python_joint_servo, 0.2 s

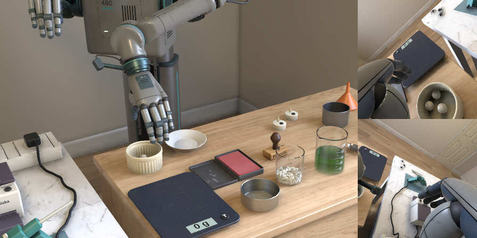R joints 152 26 57 98 102 67 -160, 517 0 334, 0 0 -100, 93 37 0, 93, tips 15 -10 122, 21 103 119, 4 105 123, -13 105 119, -28 101 98. L joints 126 46 50 111 -79 -91 131, 556 214 97, -3 -3 -100, -75 -66 5, 93, tips 15 20 117, 22 -115 113, 4 -116 116, -12 -116 113, -28 -111 92. Torso joints 670. Camera 1627 625 680, -86 -26 -44, -27 96 -4
right.servo_j([2.660, 0.456, 0.988, 1.708, 1.789, 1.169, -2.785])
right.gripper.move(0.093)
right.move_thumb(0.015, -0.010, 0.122)
right.move_index(0.021, 0.103, 0.119)
right.move_middle(0.004, 0.105, 0.123)
right.move_ring(-0.013, 0.105, 0.119)
right.move_little(-0.028, 0.101, 0.098)
left.servo_j([2.201, 0.802, 0.867, 1.930, -1.381, -1.587, 2.295])
left.gripper.move(0.093)
left.move_thumb(0.015, 0.020, 0.117)
left.move_index(0.022, -0.115, 0.113)
left.move_middle(0.004, -0.116, 0.116)
left.move_ring(-0.012, -0.116, 0.113)
left.move_little(-0.028, -0.111, 0.092)
torso.move(0.670)

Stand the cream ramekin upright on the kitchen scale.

left.servo_j([2.201, 0.802, 0.867, 1.928, -1.383, -1.585, 2.293])
left.move_thumb(0.015, 0.021, 0.117)
left.move_middle(0.004, -0.117, 0.116)
